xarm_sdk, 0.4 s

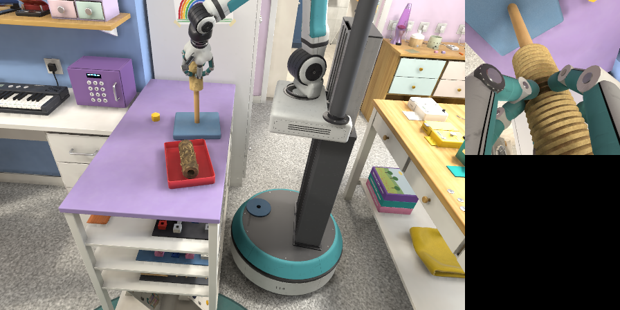R 475 68 1067, 23 -45 -86, 37 -78 50, 58, tips 0 -19 141, 23 -9 146, 29 35 146, -29 36 146, -24 -10 147. Base. Camera 132 1165 1505, 13 -80 -59, -98 -20 4
arm.set_servo_cartesian([474.6, 67.7, 1066.9, 149.8, -0.7, 25.8])
arm.set_gripper_position(311)
arm.move_thumb(0.0, -19.4, 141.1)
arm.move_index(23.2, -8.9, 145.8)
arm.move_middle(28.6, 34.8, 145.5)
arm.move_ring(-29.5, 35.9, 145.8)
arm.move_little(-24.4, -10.4, 146.6)
base.move(0.0, 0.0, 0.0)

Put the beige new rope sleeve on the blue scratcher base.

arm.set_servo_cartesian([475.2, 67.8, 987.5, 149.8, -0.7, 25.8])
arm.set_gripper_position(231)
arm.move_thumb(0.0, -17.9, 140.0)
arm.move_index(2.3, -1.5, 133.8)
arm.move_middle(12.6, 24.8, 140.5)
arm.move_ring(-12.6, 23.8, 139.8)
arm.move_little(-1.7, -0.5, 133.8)
base.move(-0.2, 0.0, 0.0)
